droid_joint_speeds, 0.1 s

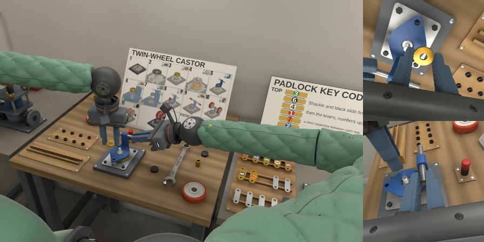R joints 86 57 -105 118 -40 15 -66, 700 -79 84, 21 90 -37, 97 -23 0, 9. L joints 94 30 -99 113 90 -83 81, 668 -3 84, -1 1 -100, 3 100 1, 28. Torso joints 642. Base. Camera -45 -251 665, 83 3 -56, 8 -100 6

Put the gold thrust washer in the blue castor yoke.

[-0.35, -0.04, 0.11, -0.10, -0.01, -0.04, -0.24, 0.93, -0.27, -0.13, -0.08, -0.13, -0.28, 0.14, -0.25, 0.81, 0.162, 0.000, 0.000, 0.00]
